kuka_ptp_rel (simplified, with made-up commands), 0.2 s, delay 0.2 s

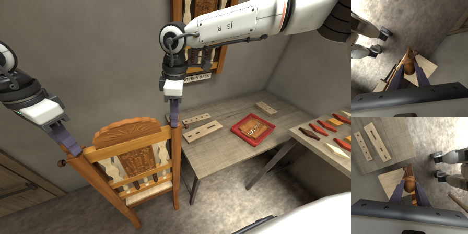R joints 126 28 -123 94 -59 75 168, 477 -147 377, 0 0 -100, -90 43 0, 35. L joints 102 41 -89 98 -80 97 -168, 466 184 377, 0 0 -100, 72 69 0, 35. Torso joints 368. Base. Head -20 41. Camera 149 -29 695, 71 -26 -66, -34 -94 0

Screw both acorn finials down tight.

R: GRIP(48.1)
L: GRIP(48.1)
